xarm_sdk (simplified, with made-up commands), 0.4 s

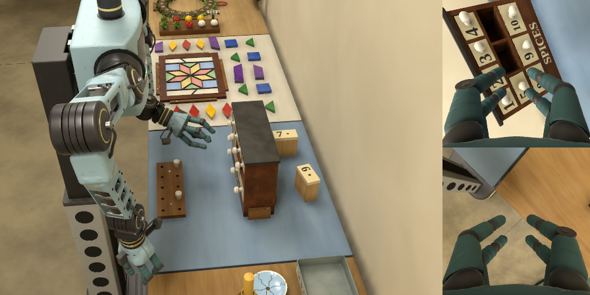R 85 -422 138, 7 7 -99, 72 -70 0, 30, tips 18 -23 131, 19 23 131, -19 23 131, -19 -23 131. L 288 59 166, 86 -31 -41, -26 42 -87, 32, tips 18 24 131, 19 -24 131, -19 -24 131, -19 23 131. Base. Camera 202 -1245 1215, 8 76 -64, 99 -10 0
right.set_servo_cartesian([85.3, -421.7, 138.3, -180.0, -5.8, 45.7])
right.set_gripper_position(228)
right.move_thumb(18.1, -23.0, 131.4)
right.move_index(18.6, 23.2, 131.4)
right.move_middle(-18.6, 22.7, 130.7)
right.move_ring(-18.6, -22.7, 130.7)
left.set_servo_cartesian([288.5, 59.5, 166.2, -115.5, 16.3, -117.5])
left.set_gripper_position(240)
left.move_thumb(18.3, 23.7, 131.4)
left.move_index(18.6, -24.1, 131.4)
left.move_middle(-18.6, -23.8, 130.8)
left.move_ring(-18.6, 23.5, 131.1)
base.move(0.0, 0.0, 0.0)

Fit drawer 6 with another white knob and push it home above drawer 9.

right.set_servo_cartesian([85.4, -421.6, 138.5, -179.9, -5.8, 45.7])
right.move_index(18.6, 23.1, 131.5)
right.move_middle(-18.6, 22.6, 130.7)
left.set_servo_cartesian([281.1, 60.5, 135.6, -135.8, -10.3, -117.7])
left.set_gripper_position(239)
left.move_thumb(18.3, 24.4, 131.3)
left.move_index(18.6, -24.2, 131.3)
left.move_middle(-18.6, -23.2, 131.1)
left.move_ring(-18.6, 23.2, 131.1)
